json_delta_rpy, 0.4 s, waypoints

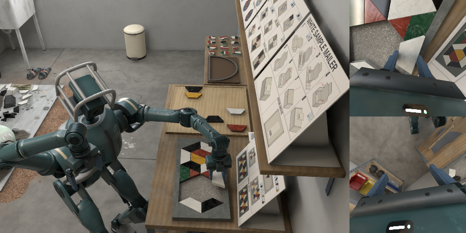R 320 -266 1161, 0 0 -100, 0 100 0, 110. L 592 221 907, -1 0 -100, 73 68 -1, 48. Base. Camera 1140 -765 2130, -49 62 -61, 79 61 -3

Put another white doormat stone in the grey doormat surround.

{"right": {"position": {"x": -0.1, "y": -0.2, "z": -0.2}, "rotation": {"roll": 0.1, "pitch": 0.0, "yaw": 0.0}}, "left": {"position": {"x": 31.0, "y": -46.1, "z": -13.4}, "rotation": {"roll": -0.1, "pitch": -0.3, "yaw": -8.1}, "grip": 0.35}, "base": {"forward": -0.1, "left": 0.1, "turn_left": 0.0}}
